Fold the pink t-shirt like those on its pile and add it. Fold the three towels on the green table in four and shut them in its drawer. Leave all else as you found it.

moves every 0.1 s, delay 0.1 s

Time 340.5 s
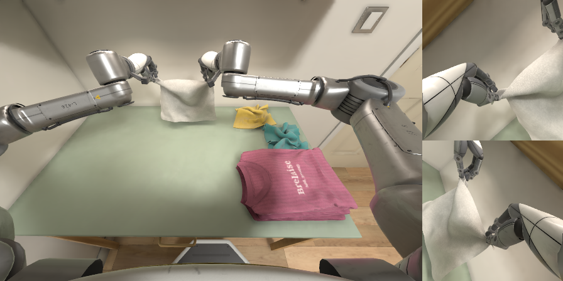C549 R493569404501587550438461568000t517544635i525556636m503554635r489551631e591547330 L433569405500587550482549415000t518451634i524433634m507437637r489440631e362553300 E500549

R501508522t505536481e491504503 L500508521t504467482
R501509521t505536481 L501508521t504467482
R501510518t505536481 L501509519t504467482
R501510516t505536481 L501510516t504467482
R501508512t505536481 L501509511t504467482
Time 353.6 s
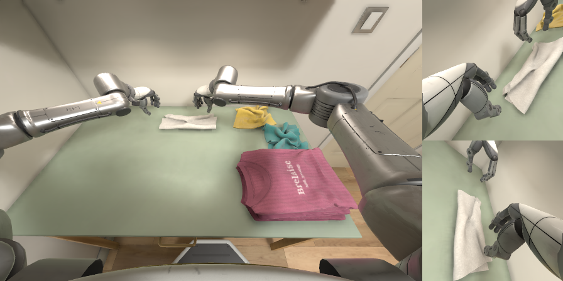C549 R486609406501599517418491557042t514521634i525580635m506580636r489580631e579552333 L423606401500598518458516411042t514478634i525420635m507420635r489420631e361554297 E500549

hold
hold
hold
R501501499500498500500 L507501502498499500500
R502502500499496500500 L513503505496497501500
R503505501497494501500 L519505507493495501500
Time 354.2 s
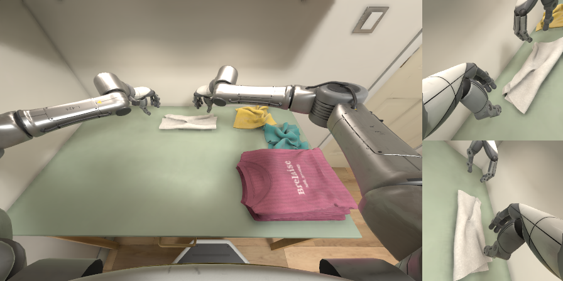C549 R485609406500599517417491555042t514521634i525580635m506580636r489580631e579552334 L424607402500599516459514410042t514478634i525420635m507420635r489420631e363554300 E500549

R503507501496493501500 L522507509492493501500e524501527
R503510501495492502500 L524511510491493501500
R503512501495491502500 L523513510490492501500
R503514503495491501500 L520515509489492501500
R502514503495491501500 L516516507490492501500
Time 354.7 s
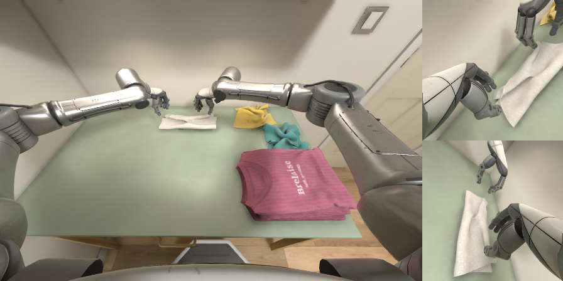C549 R486615407496600508410493543042t514521634i525580635m506580636r489580631e575553334 L435613407498600498471498404042t514478634i525420635m507420635r489420631e376556313 E500549

R502516503495491500500 L513518506491493502500
R502517503496491499500 L510519504492494502500
R503518503498492497500e473510503 L507519503493496502500
R502517503499493496500e472507502 L504519501495497501500
R501513502499494496500 L503514501497498501500
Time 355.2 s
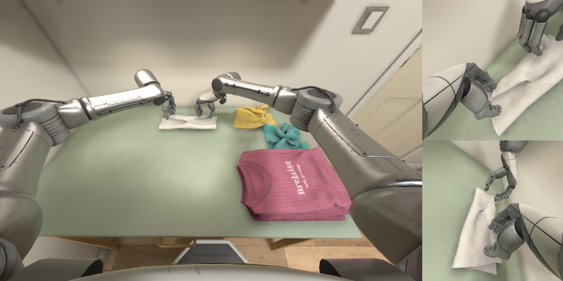C549 R487625409497600501404497529042t514521634i525580635m506580636r489580631e564558335 L440624409496598482481481404042t514478634i525420635m507420635r489420631e386559320 E500549

R501509501499496497500 L502510500
R502504500 L501505499
L501502498500500500500
hold
Lm500501500
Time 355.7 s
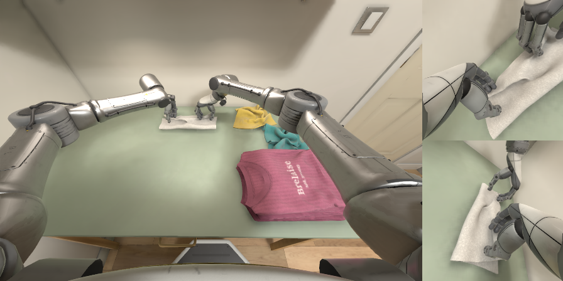C549 R488628410501600499403501524042t514521634i525580635m506580636r489580631e560560335 L440628409496598480483480404042t514478634i524421635m507420635r489420631e388561321 E500549

R500499499501500500500m500499500
R501499500502501500500 L501500500i501499500
R501499501504501500500 L502500502
R502499504507502500500 L502500504i501498501
R502499506509503501500 L502501505
R502499507510503501500m500501500 L502501506i500497501
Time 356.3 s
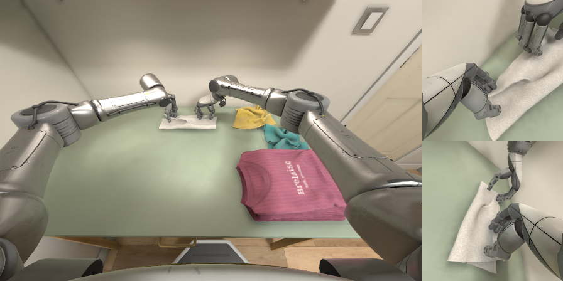C549 R488628412501600507404499527042t514521634i525580635m506579635r489580631e563560335 L441628411496598480482479404041t514478634i525422635m507421635r489420631e390561322 E500549

R502500507510503500500 L502501507
R502500509510503500500 L502501508i500496500
R501500508509503501500 L502501508m500499500
R501500507508503501500 L502500509
R502500507507503501500e499503500 L503500509i500501500m500498500
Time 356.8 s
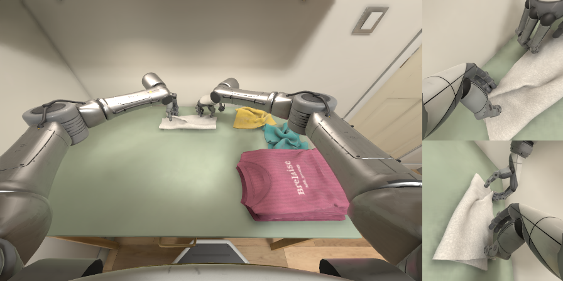C549 R488629418501597523405494531042t514522634i525580635m506580636r489580631e567561334 L441629415496598479482479404042t514478634i525418636m506422635r489420631e395562324 E500549

R503500508507502501500e499503499 L503500509m500497501
R502499507507502501500e499505499 L502500509i500502500
R501500506506502501500e498506499 L502500509
R501500505505502501500 L502499508
R501499504504501501500 L502499506
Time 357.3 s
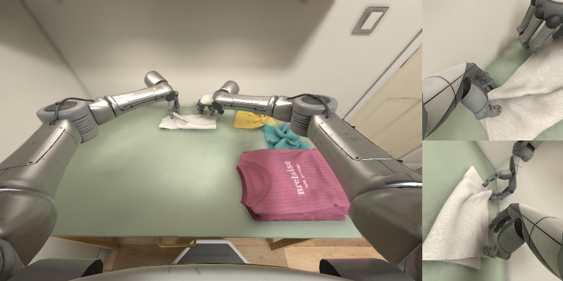C549 R489629422501594533407489534042t514522634i525580635m506580636r489580631e568562334 L442629420496598479482479404042t514478634i525420636m507421635r489420631e400562327 E500549

R501499502503501500500 L501499504
R500499500502501500500 L501499502
R500499498 Lm500501500
hold
hold
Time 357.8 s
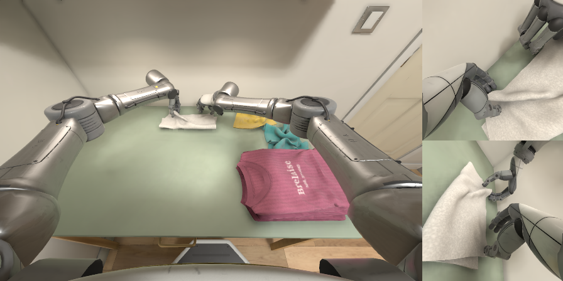C549 R489629424501593537407487535042t514522634i525580635m506580636r489580631e568563333 L443629423496598480482479404042t514478634i525420636m507420636r489420631e403562328 E500549

R501494498 L500492498502499500500
R501488498 L500485499503499500500
R500481497 L499477499505500499500
R500479496 L499474498507501499500e487489497
R500480495498501501500 L498476495508504498500e481492492
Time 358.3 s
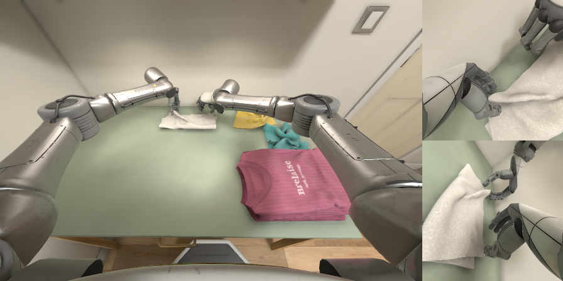C549 R489623424501593537407487535042t514522634i525580635m506580636r489580631e570560334 L442623423497599485483485403042t514478634i525420636m507420636r489420631e397559326 E500549

R500482492496503501500 L497480492509507497500e478497490
R497484485495504501500 L495484484509510497500
R495485478494504501500 L493486477509512497500
R495488474494504502500 L492489471508511497500
R495491473494504502500 L493492471507510497500
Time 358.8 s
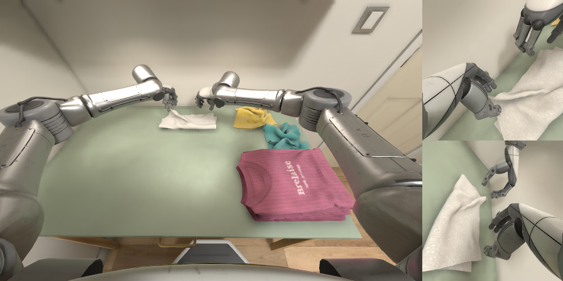C549 R487615417501595530410488541042t514522634i525580635m506580636r489580631e575556334 L440614416500600502468502405042t514478634i525420636m507420636r489420631e380558316 E500549

R496496477495503501500 L494496475505508497500
R498497483497502500500 L496499481504506498500
R499499490 L498500489
hold
hold
